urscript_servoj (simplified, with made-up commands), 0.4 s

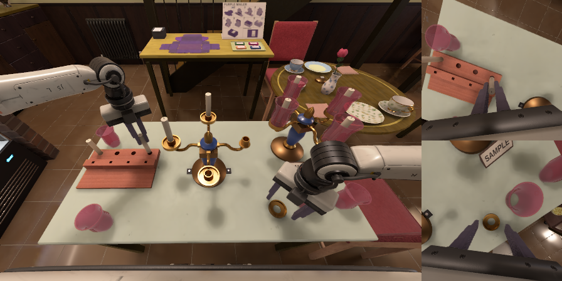R joints 89 60 -114 134 -108 73 121, 302 -228 51, 0 0 -100, -70 -71 0, 76. L joints 90 44 -98 86 -90 82 72, 522 259 113, 0 1 -100, 50 -87 0, 16. Torso joints 349. Base. Head 0 50. Camera 147 0 554, 64 0 -77, 0 -100 0
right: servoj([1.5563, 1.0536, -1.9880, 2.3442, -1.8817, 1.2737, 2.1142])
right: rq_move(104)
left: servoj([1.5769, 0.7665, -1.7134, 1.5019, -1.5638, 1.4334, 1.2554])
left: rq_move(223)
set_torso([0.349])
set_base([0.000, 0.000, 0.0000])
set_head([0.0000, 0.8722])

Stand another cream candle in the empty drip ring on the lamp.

right: servoj([1.5578, 1.0548, -1.9873, 2.3452, -1.8800, 1.2746, 2.1134])
left: servoj([1.7363, 0.7621, -1.6559, 1.5191, -1.4580, 1.6083, 1.2747])
left: rq_move(255)
set_base([0.000, 0.000, -0.0002])
